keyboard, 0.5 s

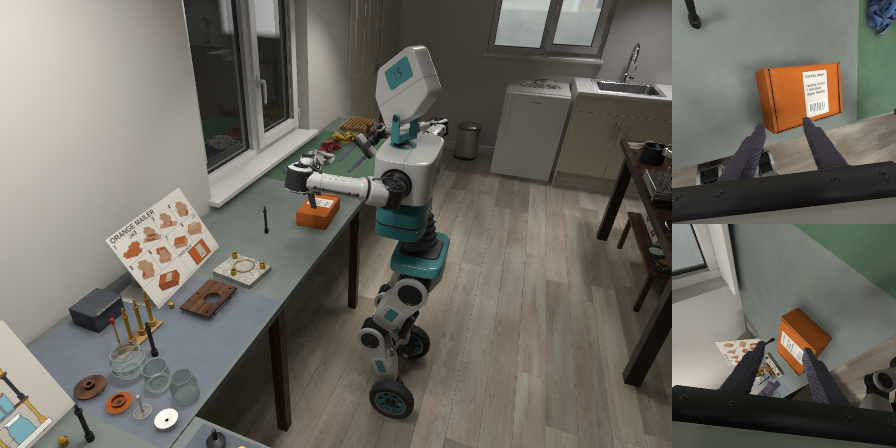R 56 875 2062, -71 53 -47, 67 71 -21, 60. L -79 899 1728, 8 88 47, 26 -47 84, 60. Base. Camera 1064, 1 51 86, 100 -1 0

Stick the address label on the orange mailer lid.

L> a3 r3 s13
